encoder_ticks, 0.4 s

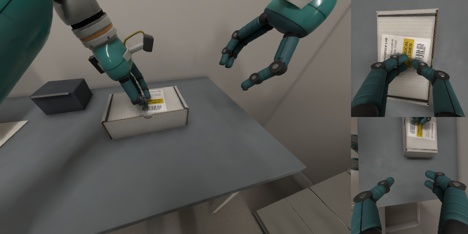R joints 31 49 -2 124 74 -98 42, 412 -219 926, 21 42 -88, 97 2 24, 66, tips 0 -42 145, 12 41 147, -12 41 147. L joints 49 10 -23 99 35 -106 47, 473 0 848, 15 -31 -94, -99 -1 -15, 7, tips 0 13 145, 12 -11 146, -12 -11 147. Torso joints 468. Base. Head -14 42. Camera 189 -20 1024, 72 -18 -67, -24 -97 0
2400,2605,2021,3464,2885,931,2528,66,0,-42,145,12,41,147,-12,41,147,2604,2159,1788,3174,2445,847,2587,7,0,13,145,12,-11,146,-12,-11,147,468,0,0,2048,1890,2525

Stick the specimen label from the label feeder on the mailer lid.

2402,2604,2020,3461,2885,931,2526,66,0,-42,145,12,41,147,-12,41,147,2598,2165,1778,3159,2448,869,2583,7,0,13,146,12,-11,147,-12,-11,147,468,0,0,2048,1890,2525
